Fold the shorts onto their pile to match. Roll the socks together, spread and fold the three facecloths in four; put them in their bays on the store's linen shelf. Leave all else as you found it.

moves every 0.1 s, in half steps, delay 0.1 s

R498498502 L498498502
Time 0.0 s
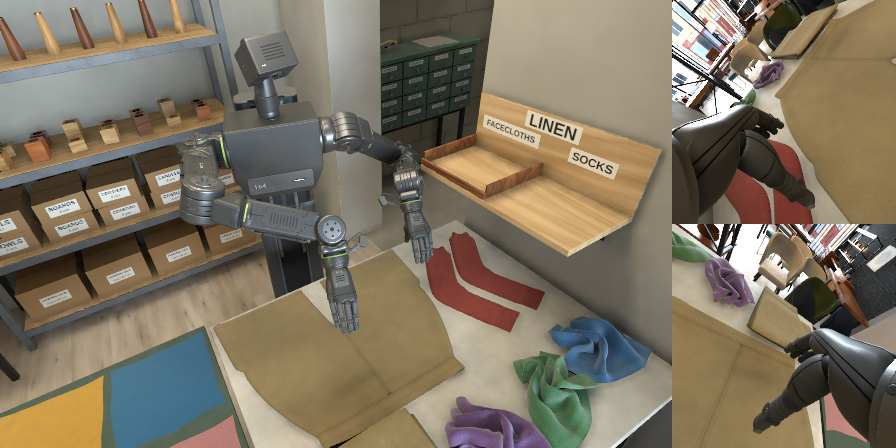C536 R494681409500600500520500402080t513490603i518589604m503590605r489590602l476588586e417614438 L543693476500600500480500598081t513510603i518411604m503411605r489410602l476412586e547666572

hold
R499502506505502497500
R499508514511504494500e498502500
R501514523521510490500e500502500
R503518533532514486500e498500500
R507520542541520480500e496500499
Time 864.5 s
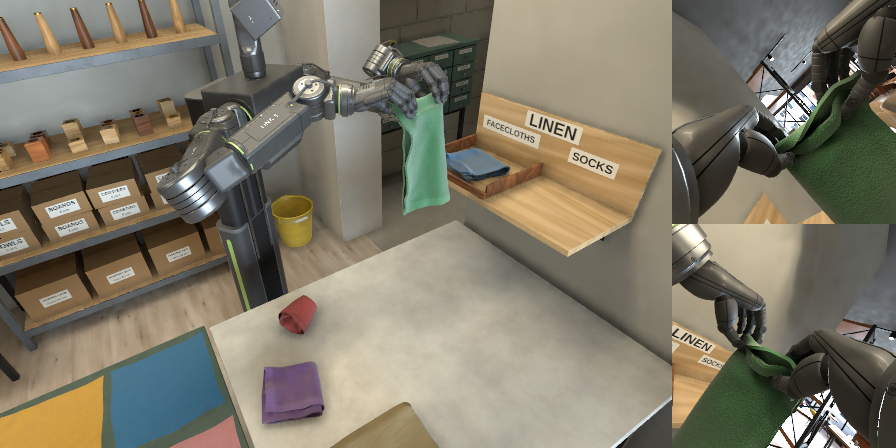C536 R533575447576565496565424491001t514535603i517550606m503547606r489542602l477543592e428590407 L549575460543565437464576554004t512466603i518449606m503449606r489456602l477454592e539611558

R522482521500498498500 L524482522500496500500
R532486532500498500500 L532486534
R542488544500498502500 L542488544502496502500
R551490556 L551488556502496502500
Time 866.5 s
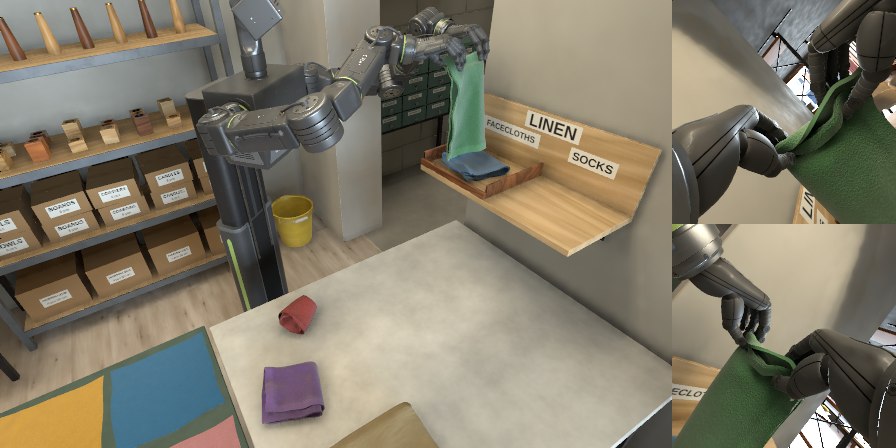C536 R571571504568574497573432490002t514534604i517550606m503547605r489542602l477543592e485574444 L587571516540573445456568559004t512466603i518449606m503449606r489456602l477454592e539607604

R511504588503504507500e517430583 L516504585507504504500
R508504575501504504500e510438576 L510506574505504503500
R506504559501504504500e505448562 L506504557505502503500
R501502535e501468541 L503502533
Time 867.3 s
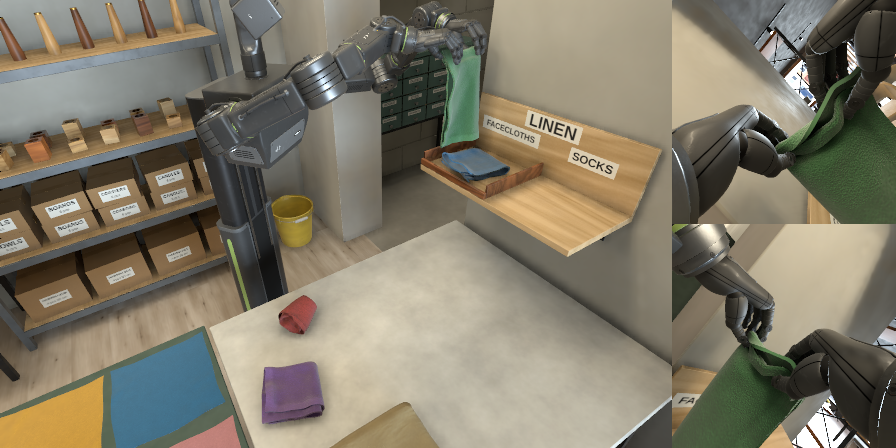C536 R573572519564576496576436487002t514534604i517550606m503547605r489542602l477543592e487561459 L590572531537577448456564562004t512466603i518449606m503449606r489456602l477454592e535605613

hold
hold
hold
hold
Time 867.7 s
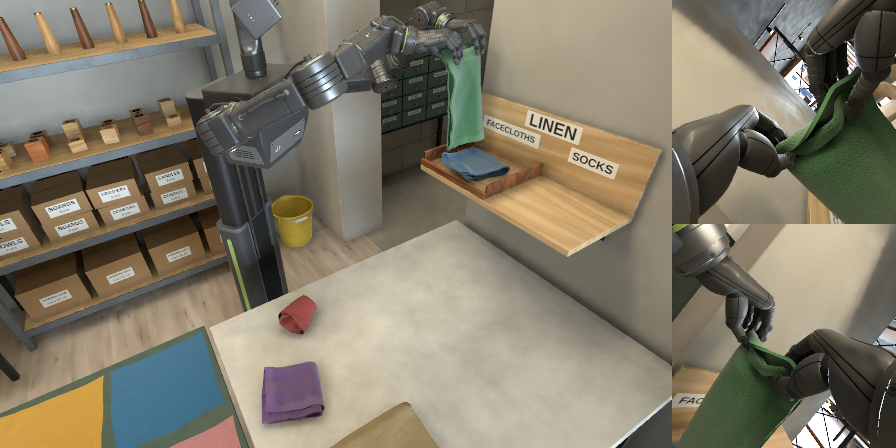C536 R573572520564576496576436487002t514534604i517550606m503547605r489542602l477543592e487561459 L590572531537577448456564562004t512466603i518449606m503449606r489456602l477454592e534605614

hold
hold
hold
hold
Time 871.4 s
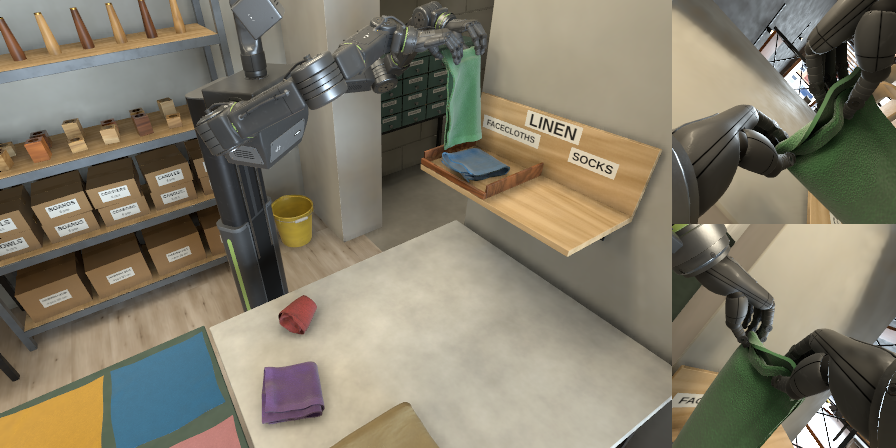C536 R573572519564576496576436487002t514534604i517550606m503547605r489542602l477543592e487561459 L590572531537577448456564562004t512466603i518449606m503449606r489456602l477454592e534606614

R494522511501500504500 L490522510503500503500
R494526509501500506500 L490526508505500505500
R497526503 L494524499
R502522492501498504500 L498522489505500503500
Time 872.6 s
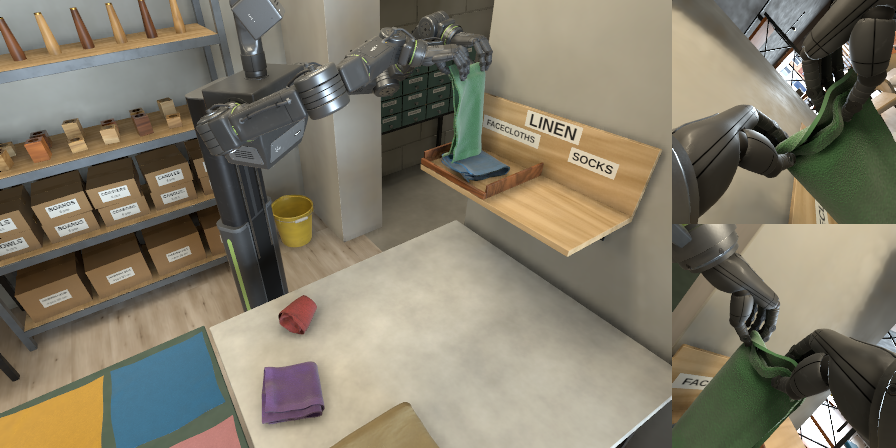C536 R577581514559581497580441487002t514534604i517549605m503547605r489542602l477543592e488565456 L593581525533581452453558566004t512466603i517449606m503450606r489456602l477454592e536608609

R510518472501502504500 L510518472503502503500
R510520474 L512518472
R510520474501502504500 L512520472503500503500
R510518474 L510520472504500501500
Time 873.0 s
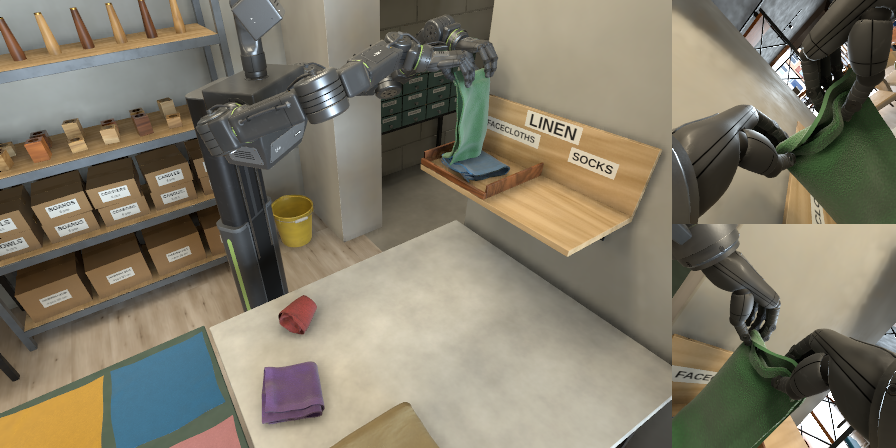C536 R579584510557582497581443486002t514534604i517549605m503547605r489542602l477543592e488567454 L595584521532582453453557568004t512467603i517449606m503450606r489456602l477454592e538608605

R507516477 L507516477504500501500
R506512483500500502500 L504512482
R500506490500500502500 L502506490
hold
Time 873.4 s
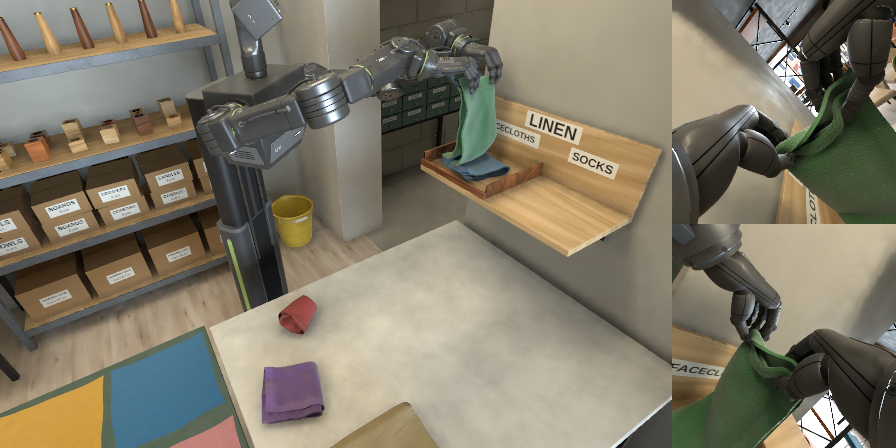C536 R581587506556583497582445485002t514534604i517549605m503547605r489542602l477543592e488569453 L597587517531584455452555569004t512467603i517450606m503450606r489456602l477454592e539609602

hold
R496498499
hold
hold
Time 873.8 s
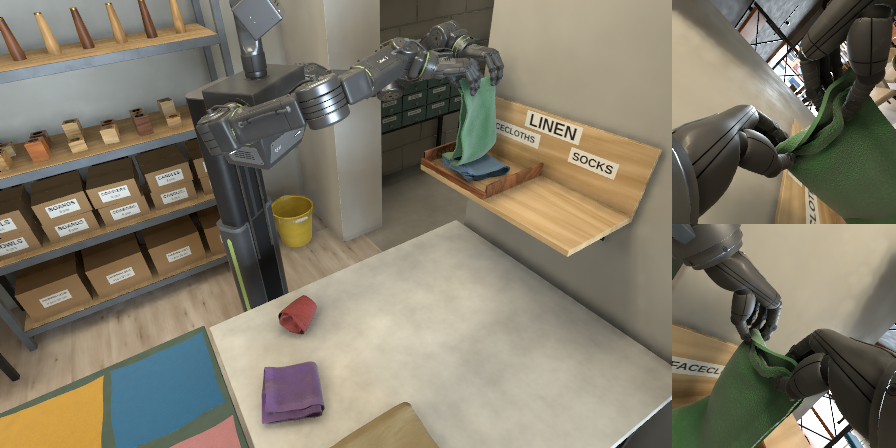C536 R581588506555584497582445485002t514534604i517549605m503547605r489542602l477543592e488570452 L597588517531584455452555569004t512467603i517450606m503450606r489456602l477454592e539609601

hold
hold
R493498496 L493496496
hold
hold
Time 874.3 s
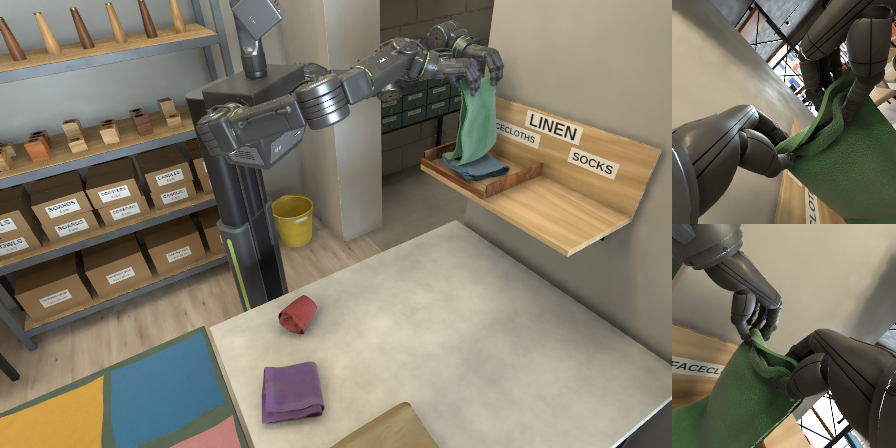C536 R581588505555584497582445485002t514534604i517549605m503547605r489542602l477543592e488570452 L597588517531584455452555569004t512467603i517450606m503450606r489456602l477454592e539609601

hold
hold
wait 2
R494488501 L496490501
R493480505500500498500 L492482507
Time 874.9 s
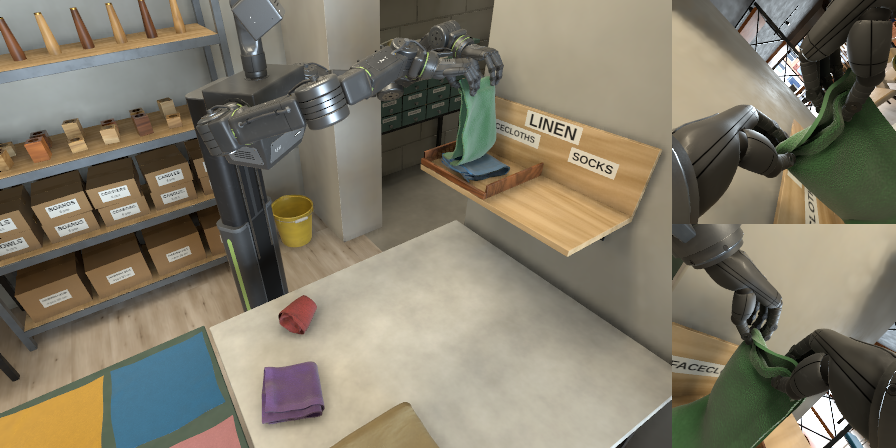C536 R581588505555584497582445485002t514534604i517549605m503547605r489542602l477543592e488570452 L597588516531584455452555569004t512467603i517450606m503450606r489456602l477454592e539609601

R492468510 L491470512498500500500
R488462516499498496500 L488464518497498497500
R487460522499498496500e497478514 L487460520
R487462524499498496500 L487462524497496497500
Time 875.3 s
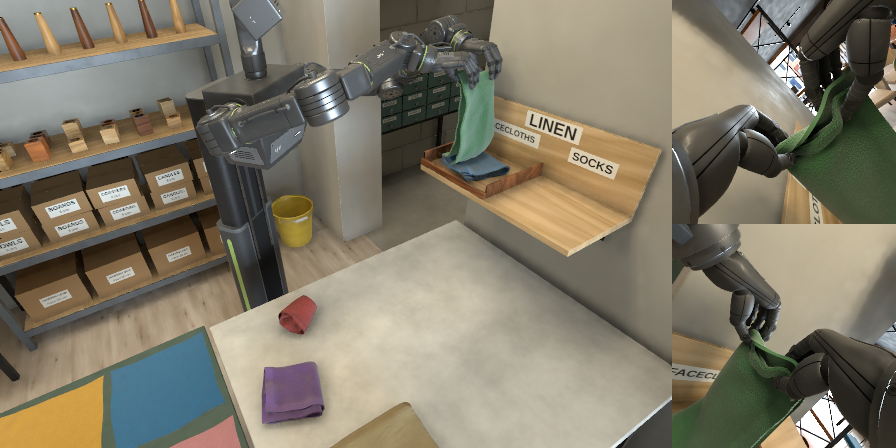C536 R580582507556583497581444485002t514534604i517549605m503547605r489542602l477543592e487567454 L596583519532583454452556568004t512467603i517450606m503450606r489456602l477454592e539607602

R487464524501498496500 L487464524
R485468523501498496500 L486468526497498497500
R484472525499498494500 L484472525497498497500
R484476527 L483476529497498497500
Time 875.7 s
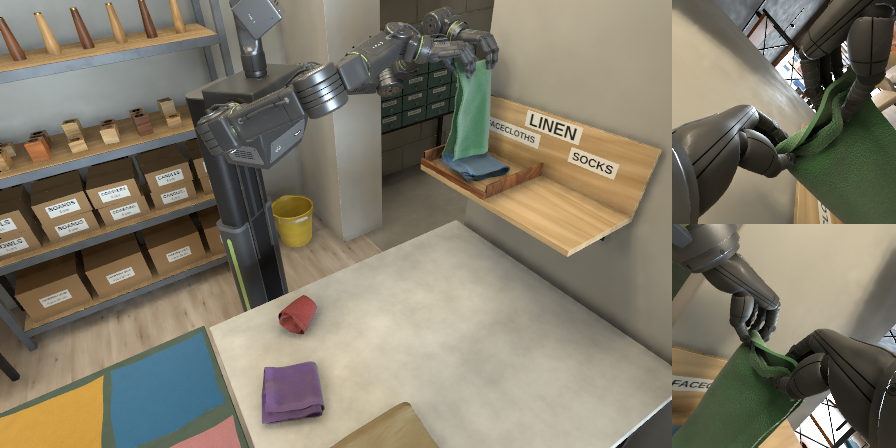C536 R578577512558581497580442486002t514534604i517549605m503547605r489542602l477543592e487564456 L594577523534582453452558566004t512467603i517450606m503450606r489456602l477454592e538605605

R483478531499500494500 L483478531497498497500
R480480535 L480480535497500497500
R478482536499500496500 L480482537497500497500
R477486538499500496500 L477484538497500497500
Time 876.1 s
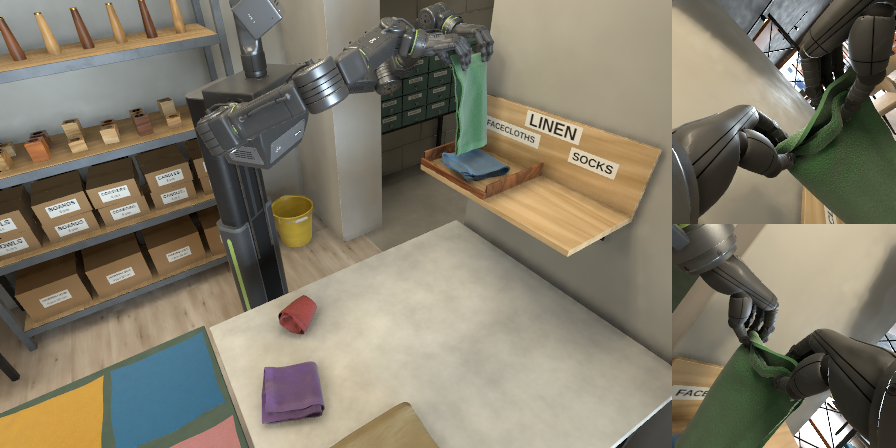C536 R577574516560580497579440486002t514534604i517549605m503547605r489542602l477543592e487563458 L592575528535580452452560565004t512467603i517449606m503450606r489456602l477454592e537605608

R477486538499500494500e503486525 L479488538497500497500
R477490538e498478528 L479490538497500497500
R477496538499500496500e494470529 L479496538497500497500
R478502536e496476528 L480502537
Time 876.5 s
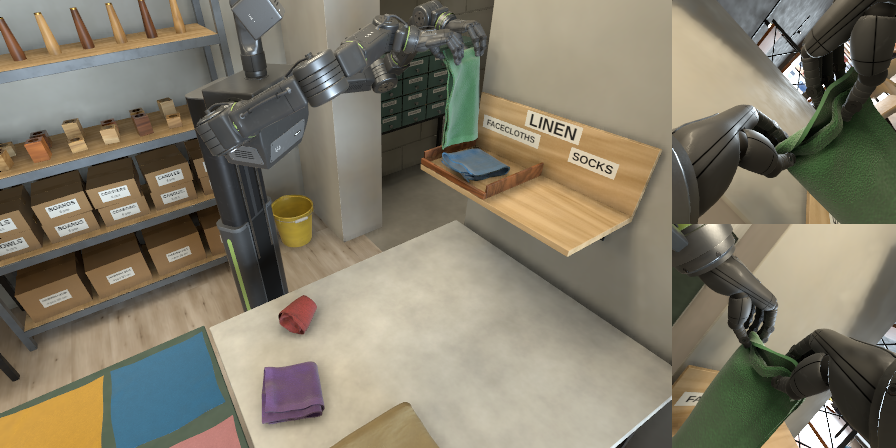C536 R574573523562578497577438487001t514534604i517549605m503547605r489542602l477543592e487560462 L590573534536579450453562563004t512466603i517449606m503450606r489456602l477454592e534605614

R481514533e501490523 L481512531
R484524525e506502518 L484524525
R489532514 L488532516
R493536505502500502500 L492536507502500500500
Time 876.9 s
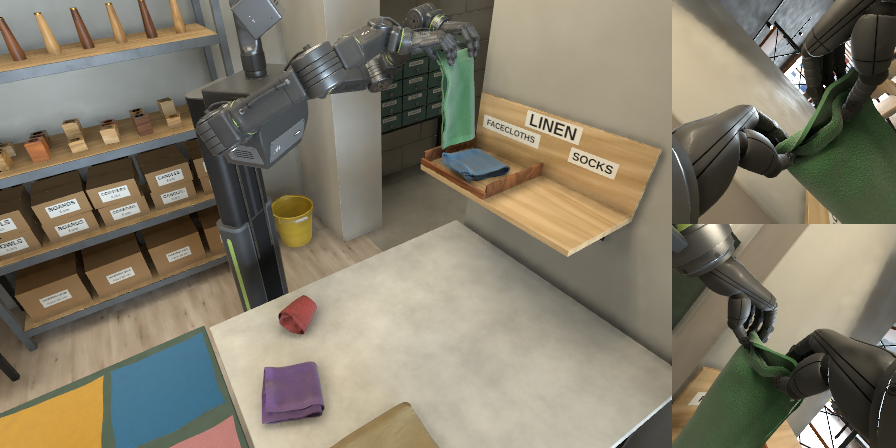C536 R571575528563578496577437487001t514534604i517549605m503547605r489542602l477543592e487558466 L587575539537578449454563563004t512466603i517449606m503450606r489456602l477454592e531606620

R496532501 L496532499
R497526497 L497526497504500501500
R497516497 L497516497
hold
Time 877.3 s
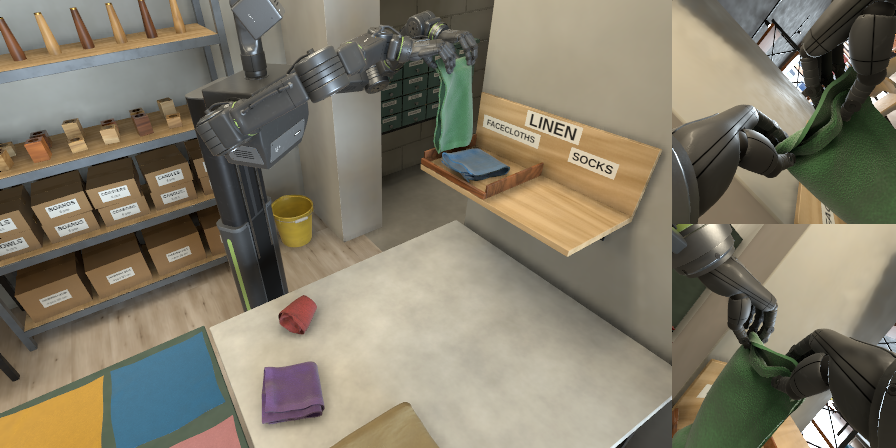C536 R571580528562578497577438487002t514534604i517549605m503547605r489542602l477543592e488560466 L587581539537579450453562563004t512466603i517449606m503450606r489456602l477454592e528608623

hold
hold
hold
R496498499
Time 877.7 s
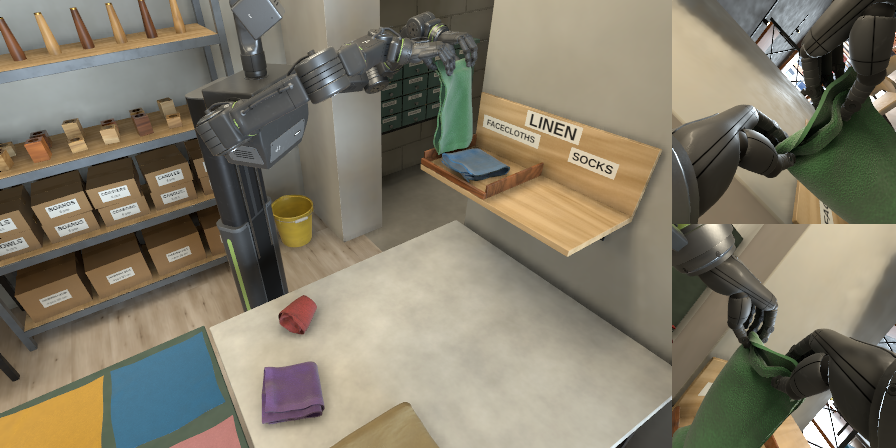C536 R571581528562578497577438487002t514534604i517549605m503547605r489542602l477543592e488560465 L587581540536579451453561564004t512466603i517449606m503450606r489456602l477454592e528609623

hold
hold
hold
R499498494 L500498492
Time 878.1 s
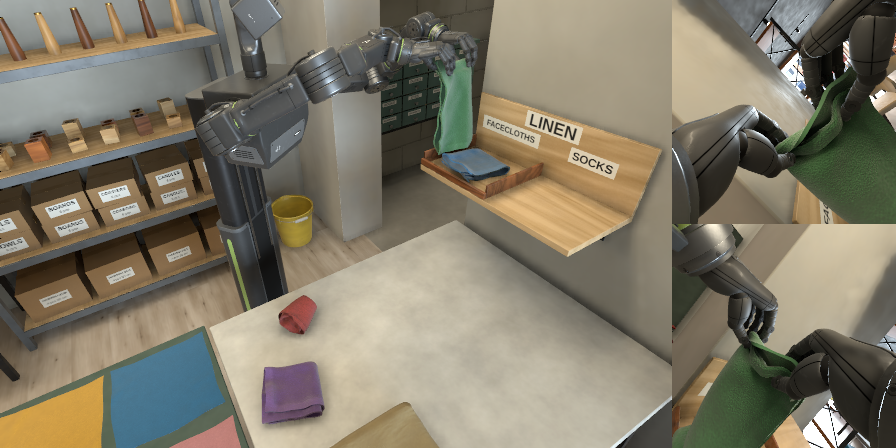C536 R571581528562578497577438487002t514534604i517549605m503547605r489542602l477543592e488560465 L587581540536579451453561564004t512466603i517449606m503450606r489456602l477454592e528609623

R503498486500500502500 L503498486
R507500477 L509500477
R511500470 L510500472
R512502466502500502500 L514500466
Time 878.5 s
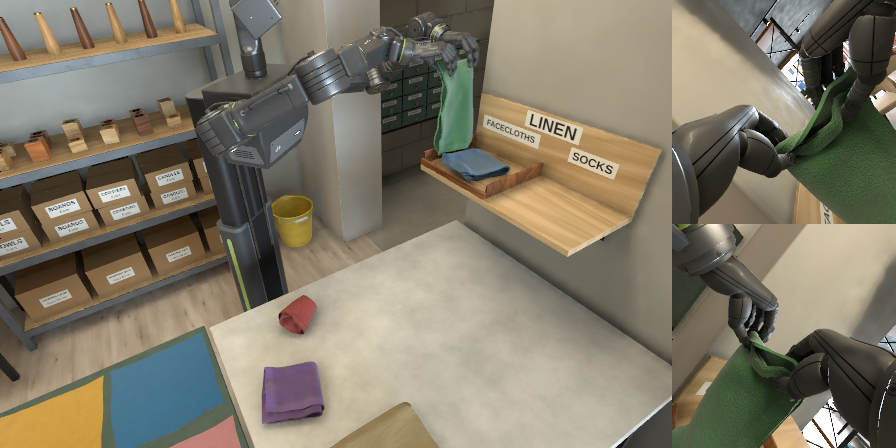C536 R572581526561579496578439487002t514534604i517549605m503547605r489542602l477543592e488561465 L588581538536579451453561564004t512466603i517449606m503450606r489456602l477454592e529609621

R512502466 L514500466500500500500
R511502468 L514500466502500502500
R511502470500500502500 L511502468
R513504468499500504500e497504487 L511504470
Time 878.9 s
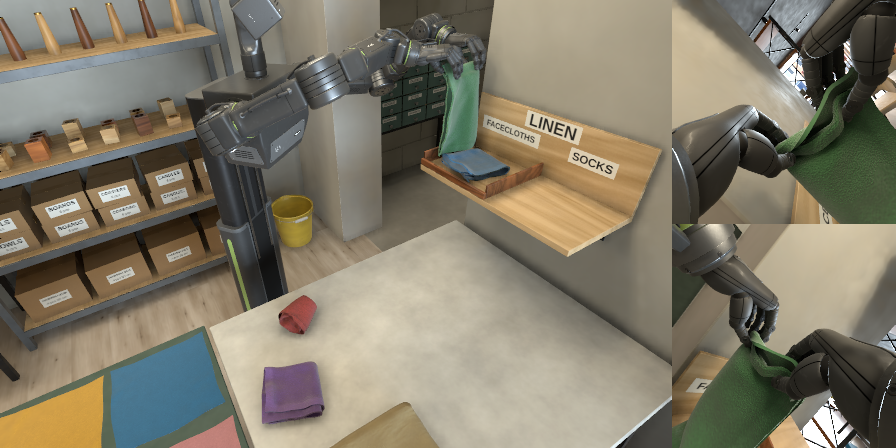C536 R575582520560580497579440487002t514534604i517549605m503547605r489542602l477543592e488562461 L591582532535580451453560564004t512467603i517449606m503450606r489456602l477454592e533609615

R513506468501500504500e498504489 L511506468504502501500
R511508468501502504500 L513508468
R511508470501502504500 L511508468503502503500
R511512470501502504500 L511512470503502503500
